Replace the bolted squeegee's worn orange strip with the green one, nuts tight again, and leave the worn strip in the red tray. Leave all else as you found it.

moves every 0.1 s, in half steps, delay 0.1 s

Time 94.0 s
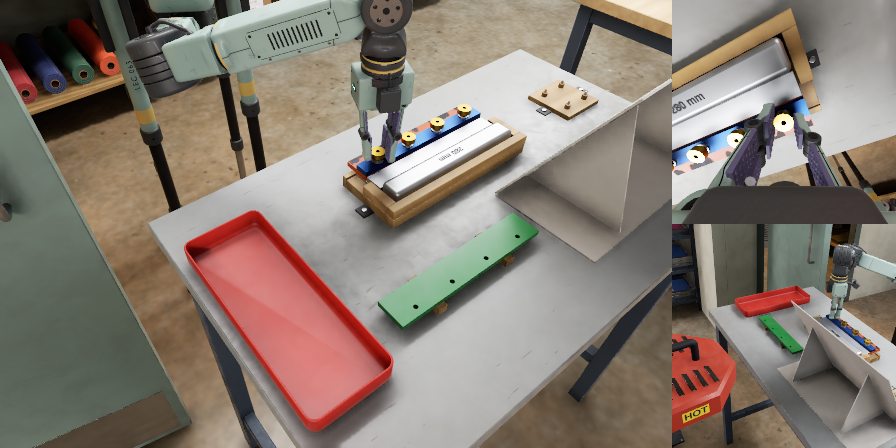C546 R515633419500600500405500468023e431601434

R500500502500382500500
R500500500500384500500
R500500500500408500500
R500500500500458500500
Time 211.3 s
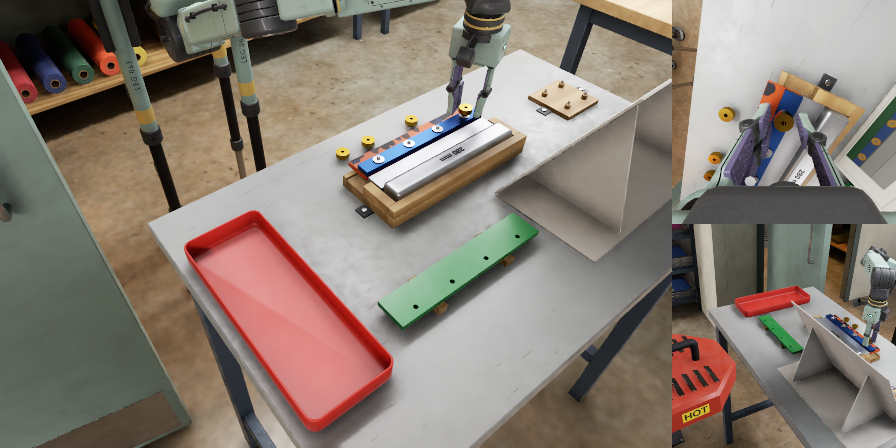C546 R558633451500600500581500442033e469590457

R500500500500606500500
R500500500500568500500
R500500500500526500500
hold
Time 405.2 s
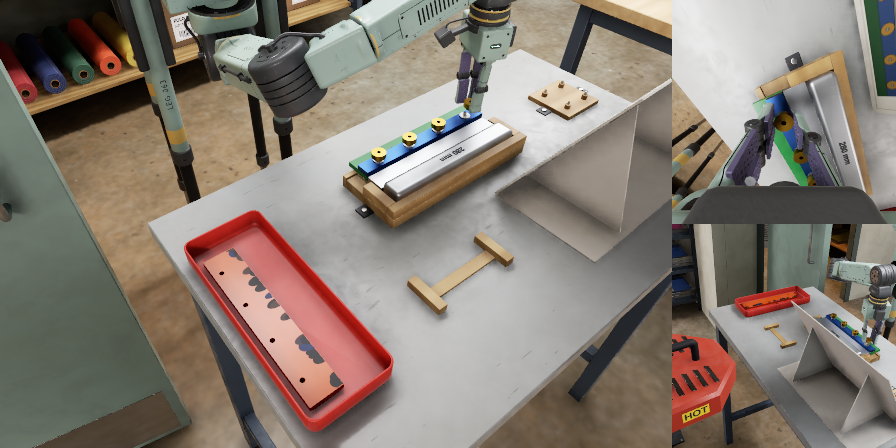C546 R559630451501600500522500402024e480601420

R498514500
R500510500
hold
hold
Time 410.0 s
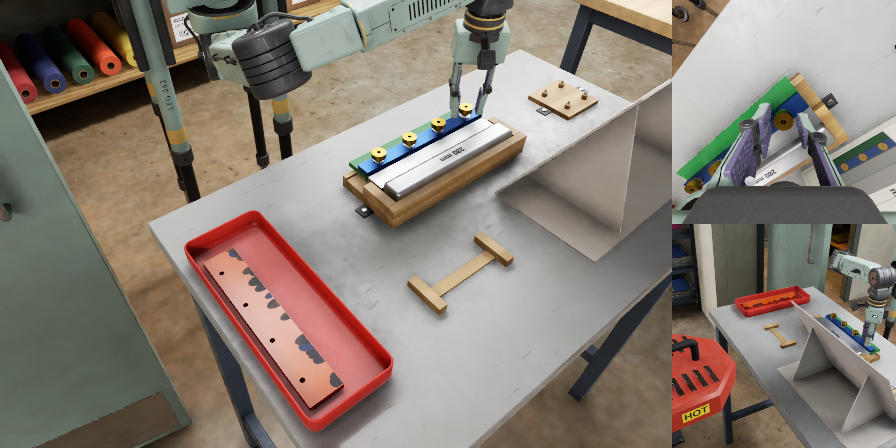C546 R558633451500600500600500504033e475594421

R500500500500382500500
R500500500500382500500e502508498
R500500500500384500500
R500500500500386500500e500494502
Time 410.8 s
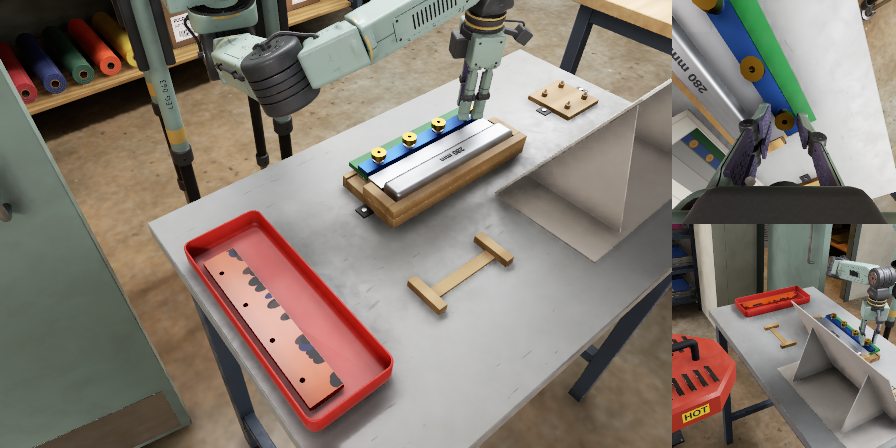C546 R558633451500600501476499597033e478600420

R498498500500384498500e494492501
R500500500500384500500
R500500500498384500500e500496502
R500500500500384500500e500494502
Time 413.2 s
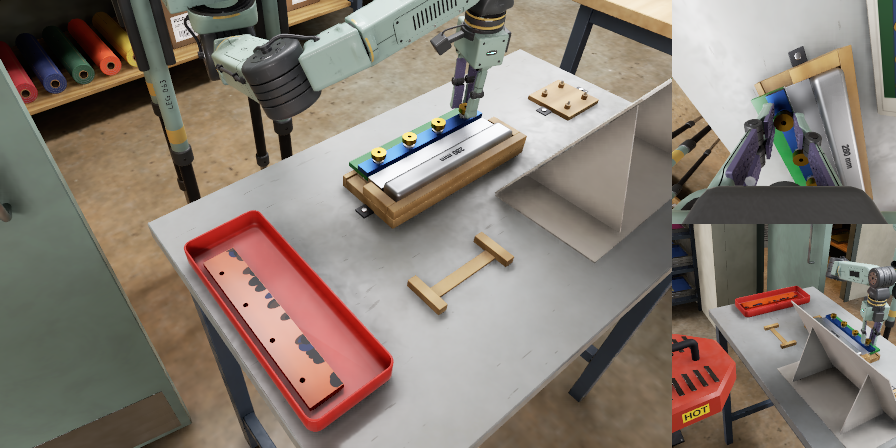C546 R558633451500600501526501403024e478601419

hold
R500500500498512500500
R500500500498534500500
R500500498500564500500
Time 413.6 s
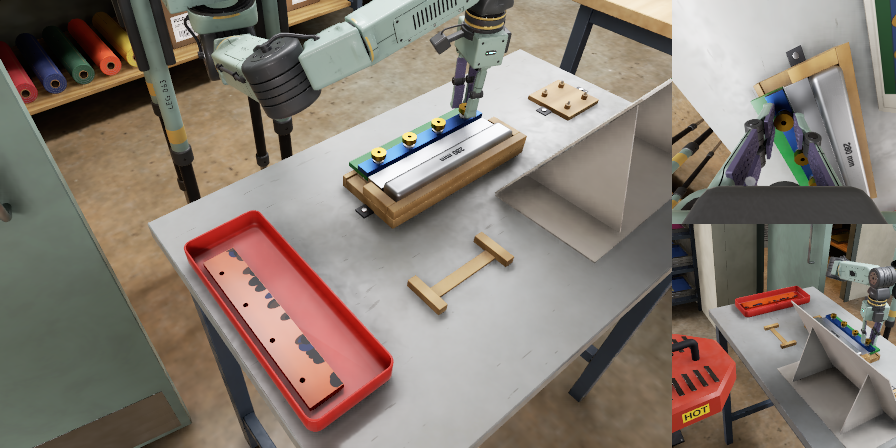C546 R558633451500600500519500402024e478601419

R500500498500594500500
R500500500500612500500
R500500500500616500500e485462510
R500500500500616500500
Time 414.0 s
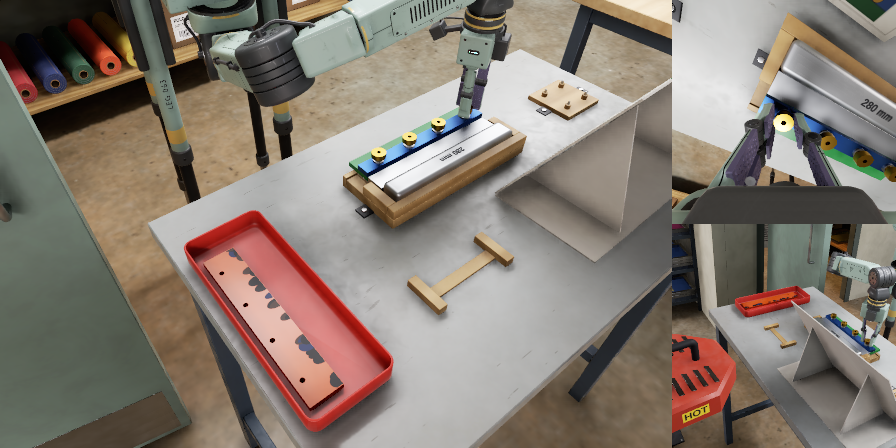C546 R558633451500600500450500414023e476596420

R500500500500618500500e489474510
R500500500500616500500e497492505
R502500500500616500500e500498502
R502500500500616500500e502500500
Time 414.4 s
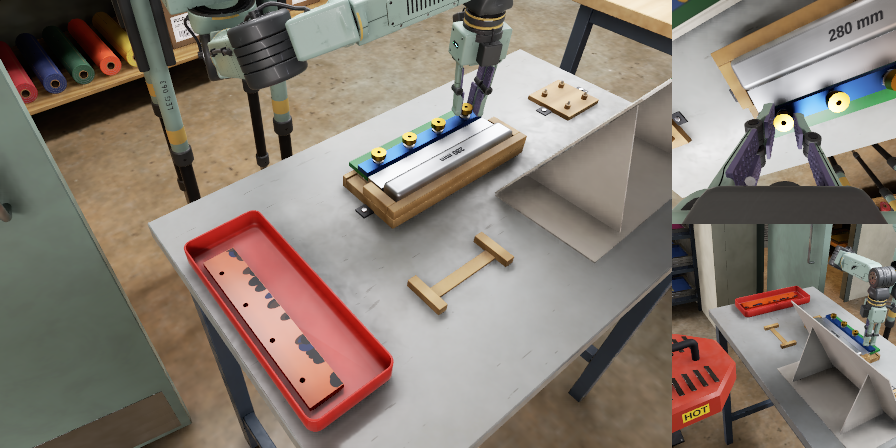C546 R557633451500600500401500484023e474591422

R502500500500616500500e502500500
R502500500500616500500e502502500
R502500500500618500500e500500500
R504500499500620500500e502502500
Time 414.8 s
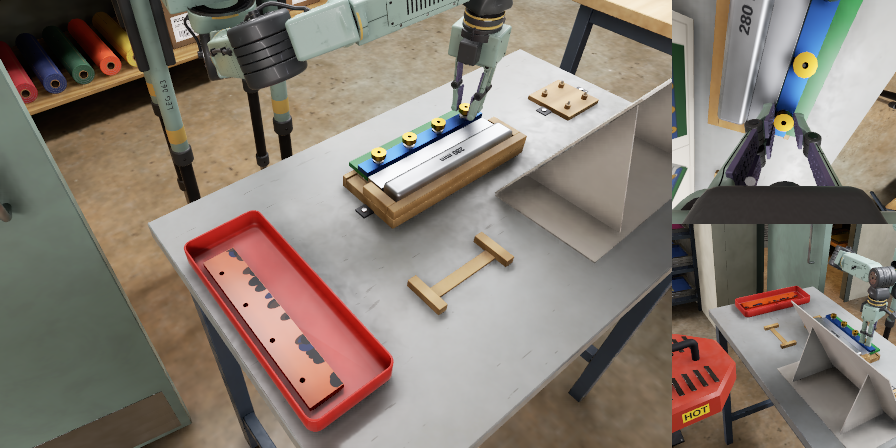C546 R557633451500600500425500566023e474591422

R504500499500618500500e500498502
R504500499500618500500e500500500
R504500499500614498500e500500500
R504500499500618498500e500502500
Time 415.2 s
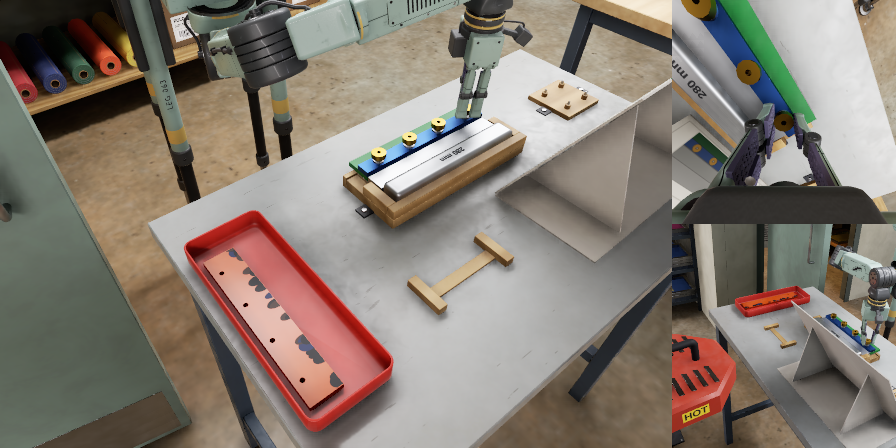C546 R557633451499600500504500600023e474590422

R504500497500616500500e500500500
R504500497500616500500e500500500
R502500498500614498500e498498500
R502500498500618498500e500500500
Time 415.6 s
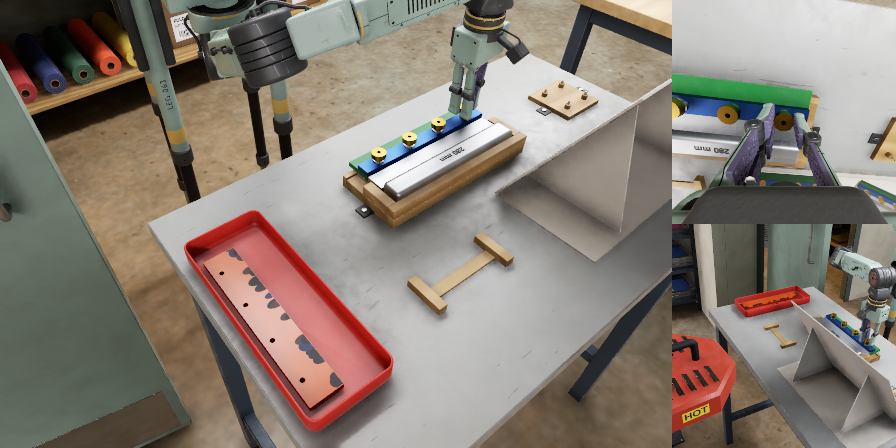C546 R557633451500600501579500561023e474590422

R502500498500618500500e504508497
R502500498500618500500e502502500
R502500498500616500500e498494502
R502500498500616500500e500496500
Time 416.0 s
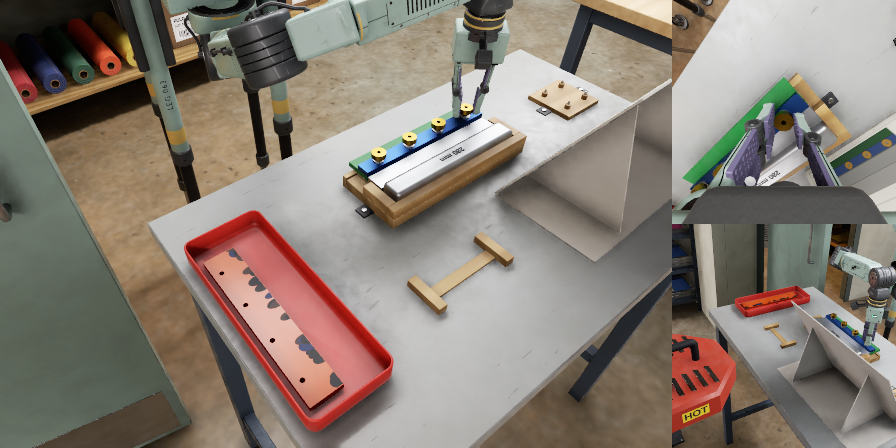C546 R558633451500600500598500478023e474591422

R502500498500618500500
R502500498500592500500e495482509
R500500498500544500500
hold
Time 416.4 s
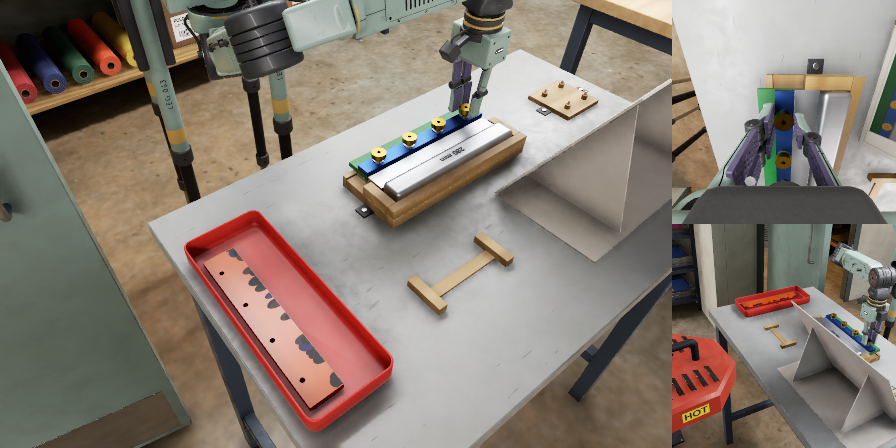C546 R558633451500600500558500418023e473588423

hold
R502500500500500500510
R502500500500500500509
hold
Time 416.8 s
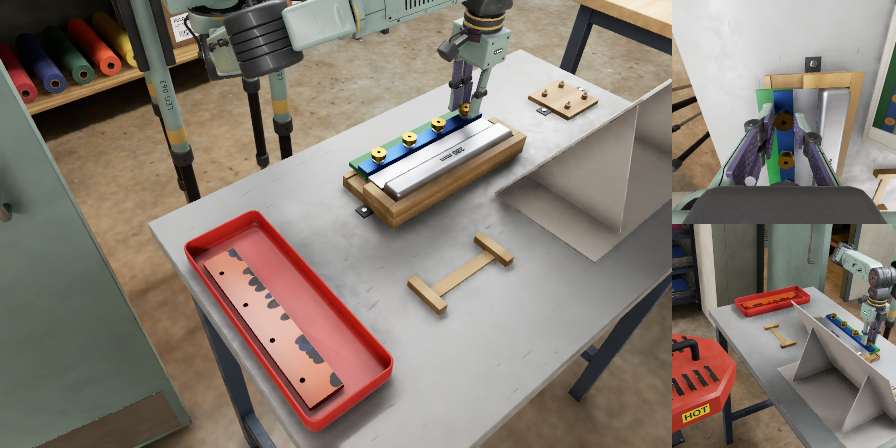C546 R558633451501600500556500417026e473588423

hold
R498500500500494500500
R498500500500476500500
R500500500500452500500
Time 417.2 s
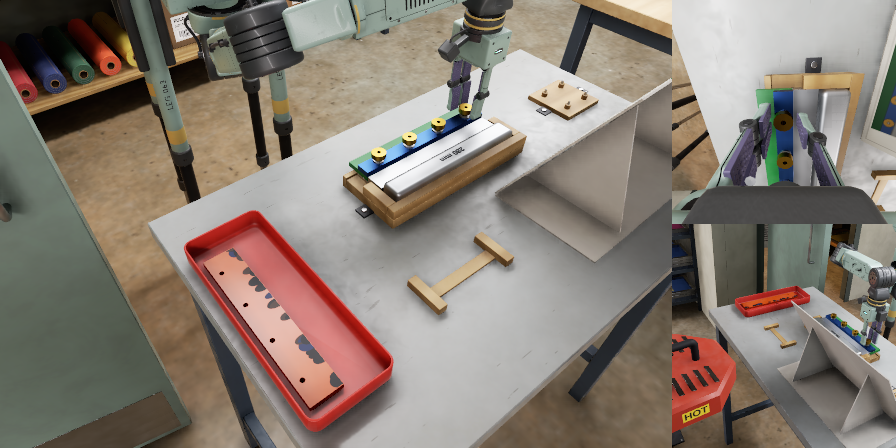C546 R558633451500600500559500420033e473588423

R502500500500422500500
R500500500498396500500
R500500500498384500500
R500500500500382500500e514538488
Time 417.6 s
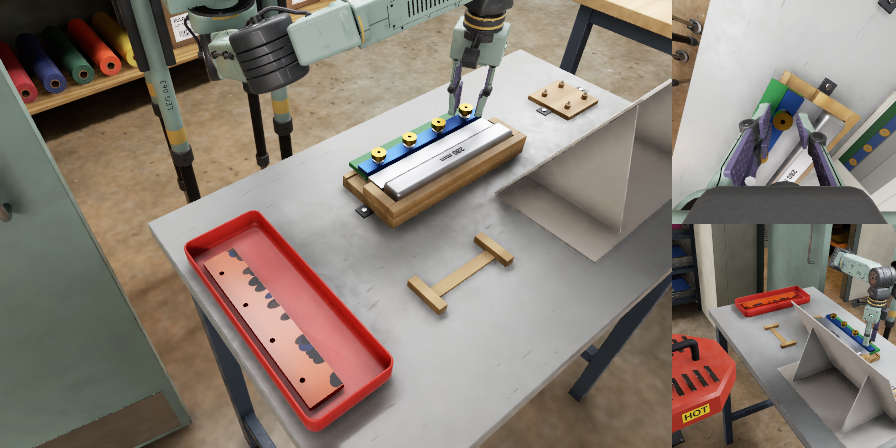C546 R558633451500600500596500471033e474592422

R500502500500384500500
R500502500500386500500
R500500500498386500500e504506499
R500500500498384500500
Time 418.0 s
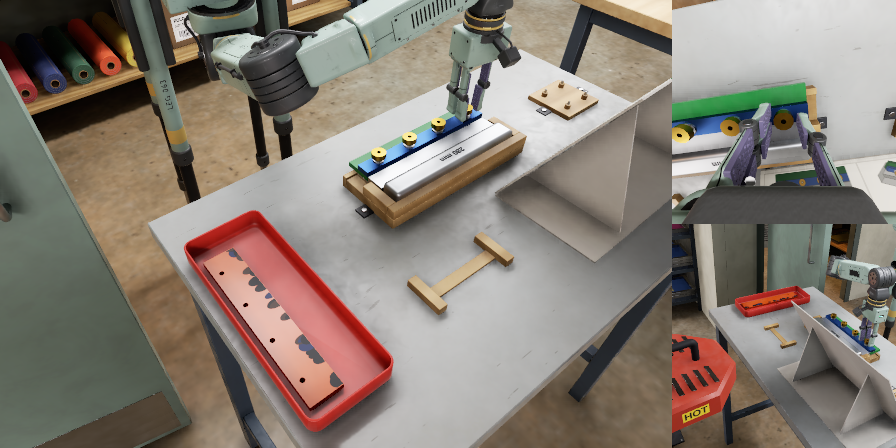C546 R558633451500600500582500557033e477599420

R500500500500386500500e498496500
R500500500500386500500e498496500
R498500500500384500500
R500500500500384500500e500496502
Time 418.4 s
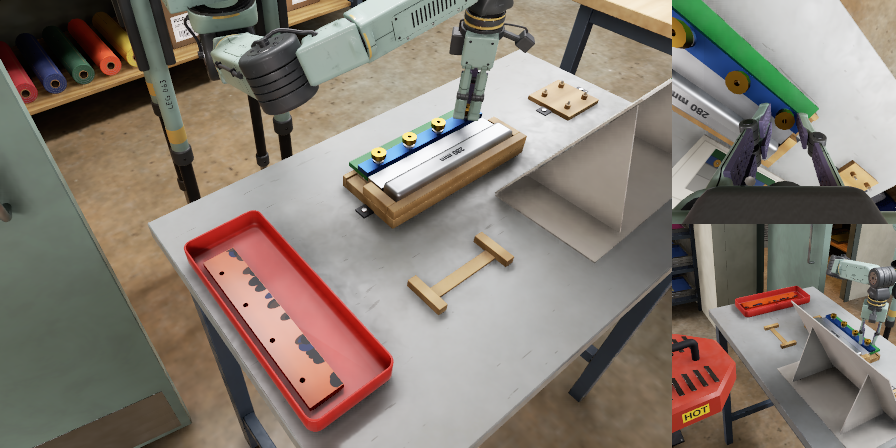C546 R558633451500600500509500600033e477599420

R502500500500384500500
R500498500500382500500e498494502
R500502500500384500500
R500500500500386500500e498496500
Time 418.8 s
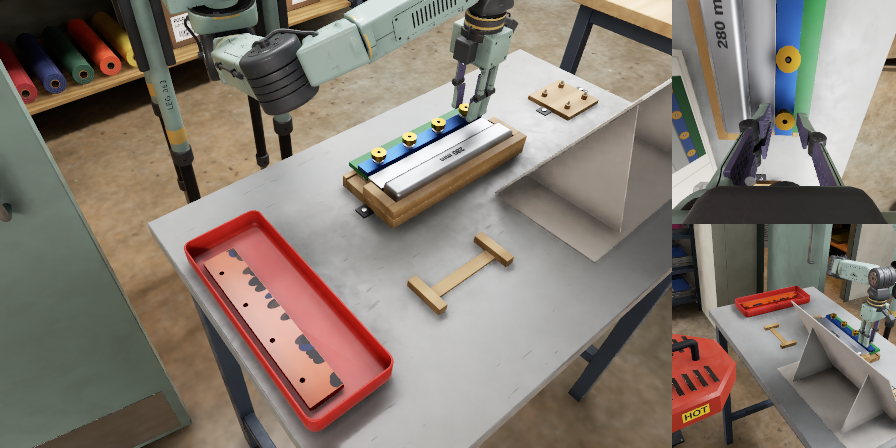C546 R558633451500600500429500570033e477599420

R500500500500384500500e496494501
R498500500500384500500
R500500500500382500500e498500500
R502500500500382500500
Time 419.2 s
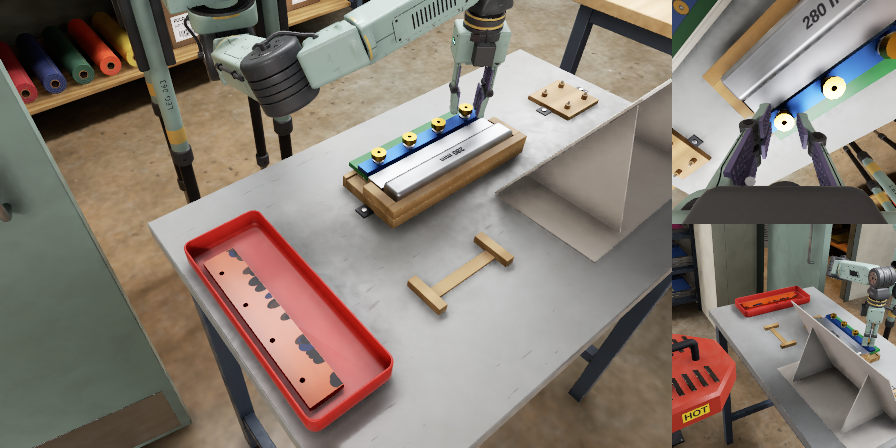C546 R558633451500600501401500490033e478600419

R500498500500384500500e496494501
R500502500500384500500e496498499
R500500500500382498500e502506498
R500500500500382500500e498498500
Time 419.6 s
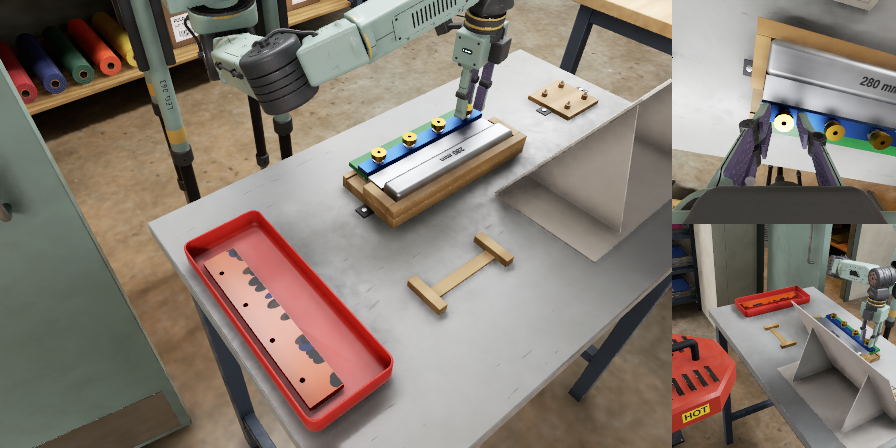C546 R558633451500600500445500416033e477599420

R500500500498386500500
R500500500500392500500
R500502500500430500500
R500500500
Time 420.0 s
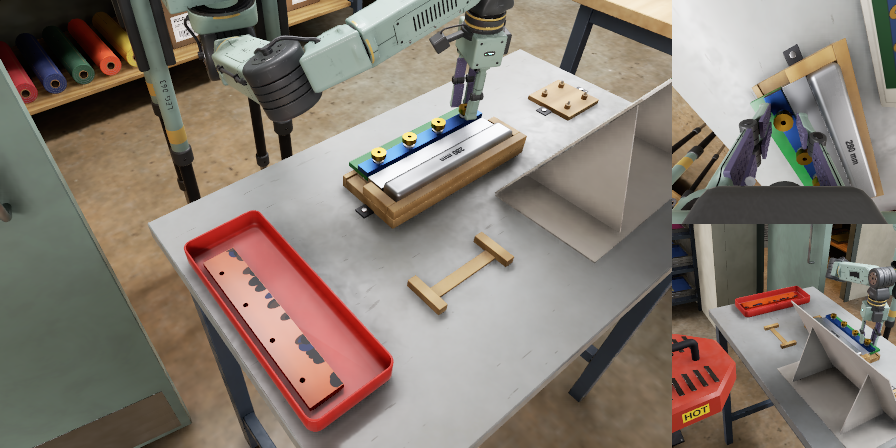C546 R558633451500600500523501403033e478602419

hold
R500500500500500500500
hold
R500500500
R500500500500500500482
hold
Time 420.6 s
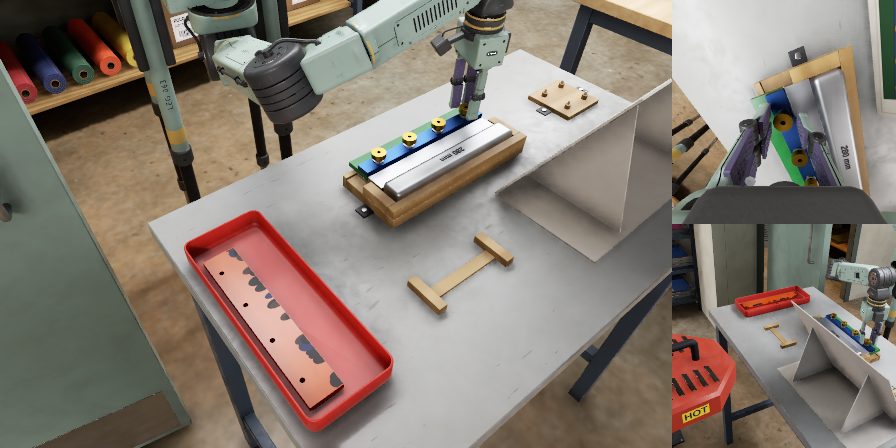C546 R558633451500600500527500404033e479602419

R500500500
hold
hold
hold
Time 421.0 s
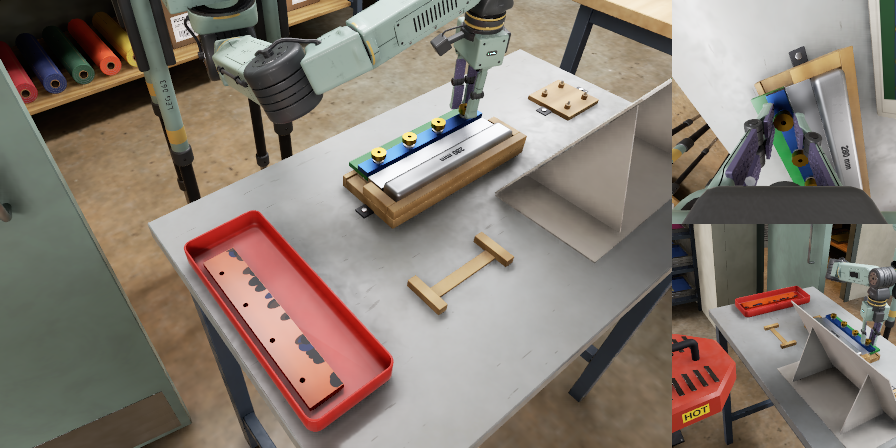C546 R558633451500600500527500404024e479602419

hold
hold
R500500500500504500500
R500500500500524500500
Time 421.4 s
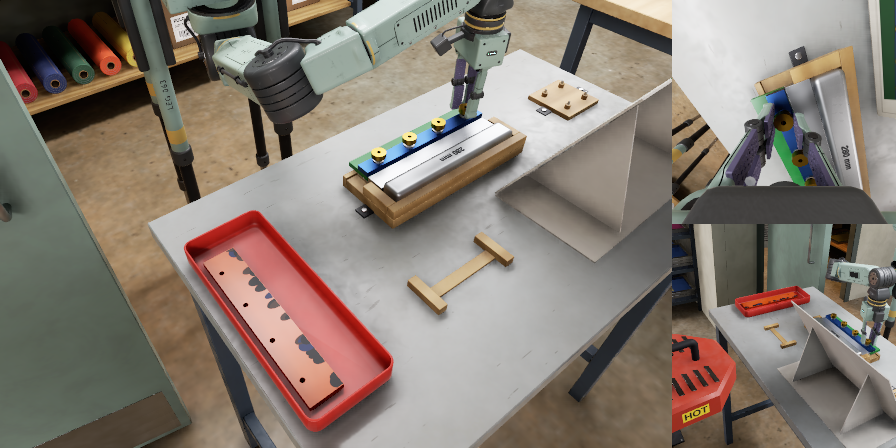C546 R558633451500600500527500404024e479602419

R500500500500548500500
R500500500500580500500
R500500500500604500500e487468506
R500500500500612500500
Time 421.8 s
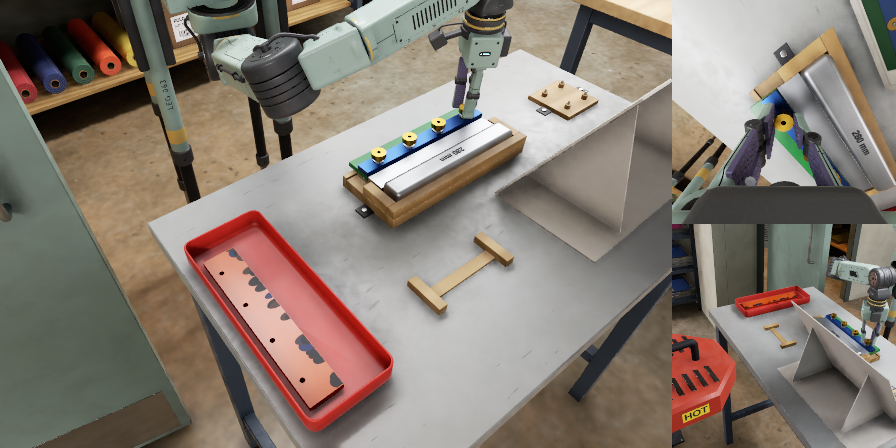C546 R558633451500600500491500400023e478600420

R500500500500616500500
R500500500500616500500
R502500500500618500500
R502500500500618500500e495486507
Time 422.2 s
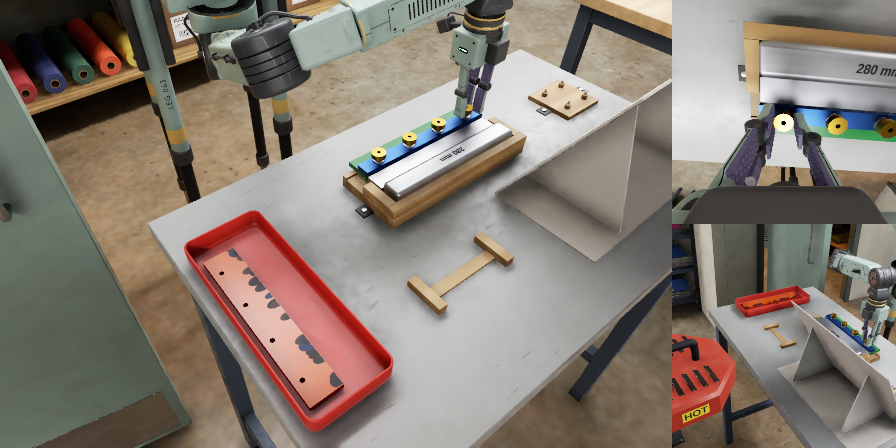C546 R557633451500600500418500442023e474593421

R502500500500616500500e500498502
R502500500500618500500e502504500
R502500500500616500500e502500500
R504500499500616500500e502502500
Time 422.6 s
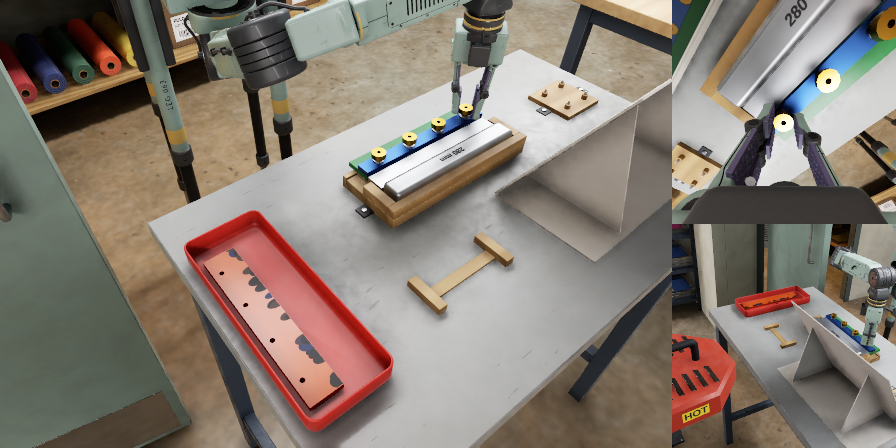C546 R557633451500600500404500527023e474591422

R504500499500616500500e502498502
R504500499500618500500e502502500
R504500499500616500500e500500500
R504500499500618500500e502504500
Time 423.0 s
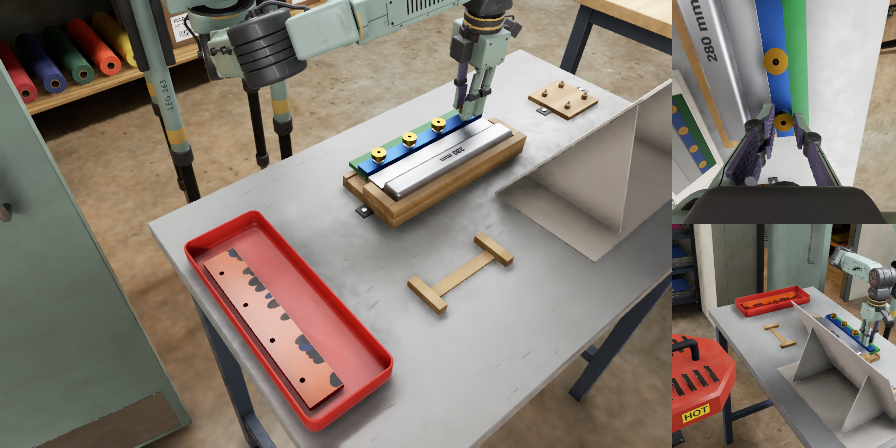C546 R557633451500600500459500591023e474591422

R504500497500616498500e500500500
R504500497500616498500e500502498
R504500497500618498500e500500500
R504500497500620500500e500502500
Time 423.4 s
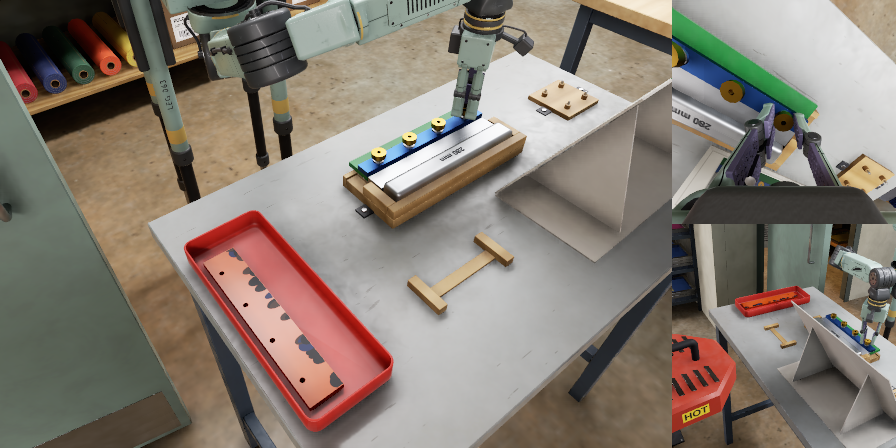C546 R557633451500600500544500590023e474591422

R502500498500616500500e500500500
R502500498500616500500e500502498
R502500498498618500500e500498500
R502500498498616500500e500502500
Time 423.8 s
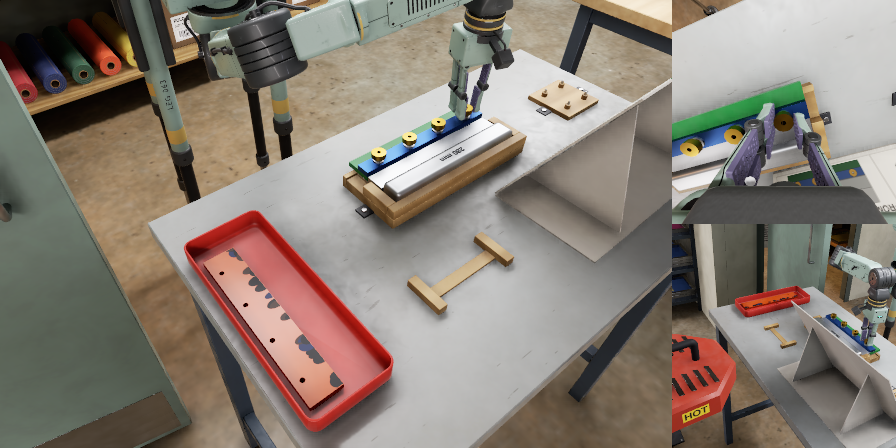C546 R558633451500600501598500521023e474591422

R502500498500616500500
R500500498500616500500
R500500498500608500500e493478509
R500500498500568500500
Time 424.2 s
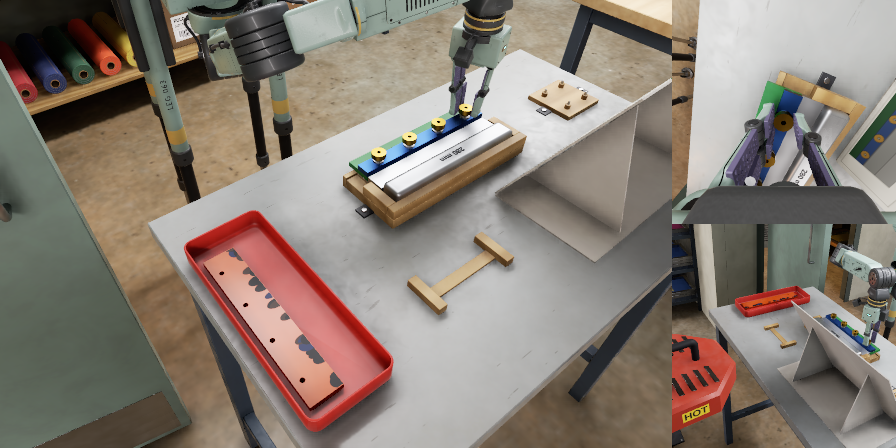C546 R558633451500600500578500438023e473587424

hold
hold
hold
R500500500500500500510
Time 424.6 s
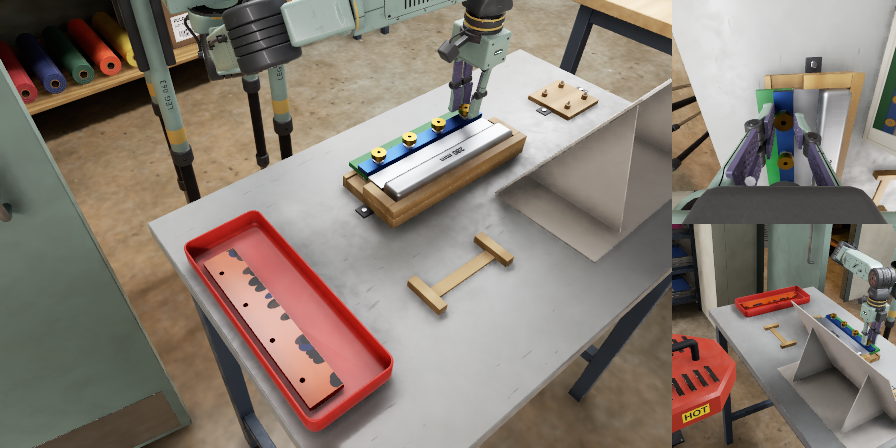C546 R558633451500600500557500417023e472586424

R500500500500500500509
hold
hold
R500500500500488500500
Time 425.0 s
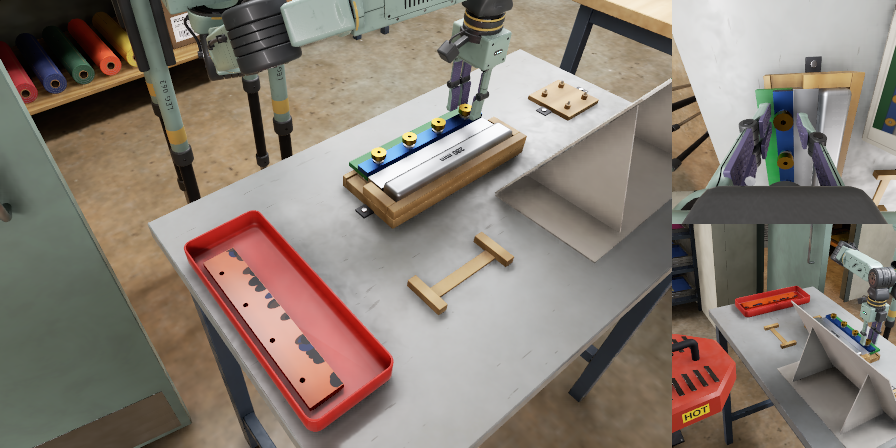C546 R558633451500600500556500417033e472586424

R500500500500464500500e507518493
R500500500500436500500
R500500500498408500500
R500500500498390500500
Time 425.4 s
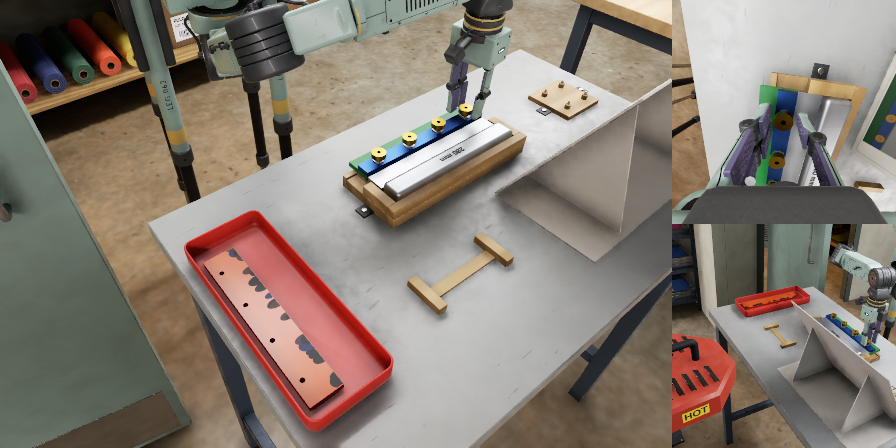C546 R558633451500600501576500435033e473589423

R500500500500386500500
R500500500500384500500e514538488
R500500500500384500500
R500500500500382500500
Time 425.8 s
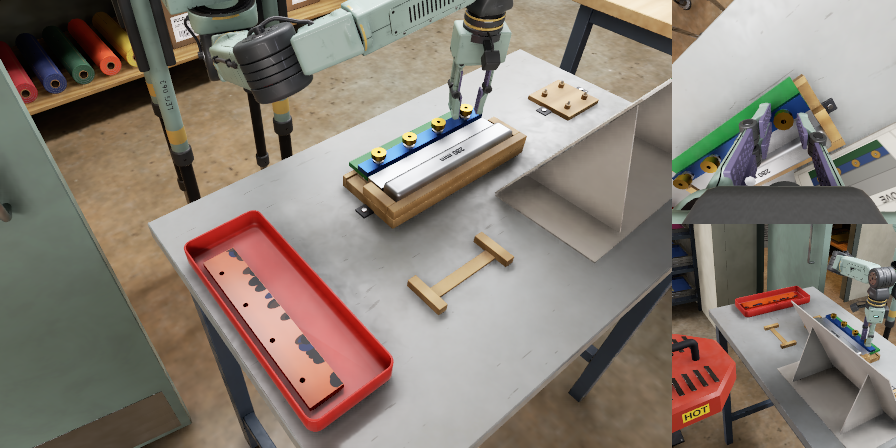C546 R558633451500600500599500515033e476596420

R500500500500384500500e502504500
R500502500498382500500
R500500500498382500500e498498500
R500500500500384500500e498498500
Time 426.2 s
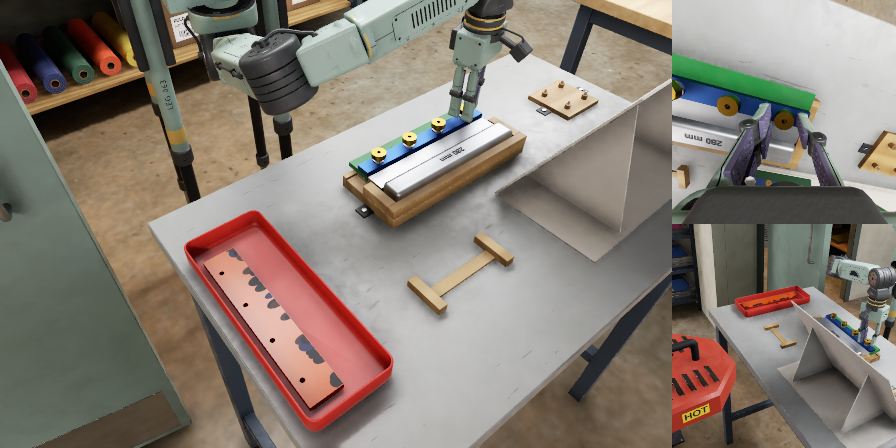C546 R558633451500600500551500586033e477600420

R500500500500384500500e498498500
R500500500500382500500e498496500
R500500500500384500500
R500500500500382500500e498496500
